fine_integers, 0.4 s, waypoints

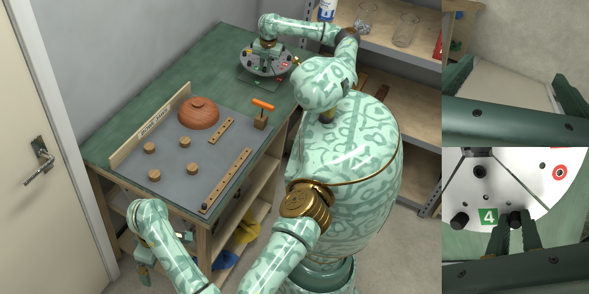R 386 -542 112, 1 -2 -100, -100 2 -1, 17. L 420 422 168, -1 0 -100, -1 100 0, 110. Base. Camera 111 871 1178, 21 -65 -74, -94 -33 2
38615,-54248,11210,21888,-22415,293,1658,42025,42159,16810,145,-31355,10,11000,0,0,0

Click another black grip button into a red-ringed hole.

38638,-54610,11315,22100,-22147,113,0,42187,42000,16855,147,-31341,-23,11000,4,5,5
